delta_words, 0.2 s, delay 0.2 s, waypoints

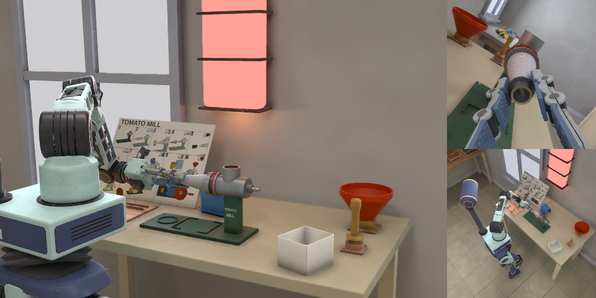R -135 428 1651, 88 0 -47, -32 -74 -59, 30. Base. Camera 573, 0 20 98, 100 1 0

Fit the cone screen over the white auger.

R right 8 near 4 tipaway 5 tipright 3 close 30 B500500500
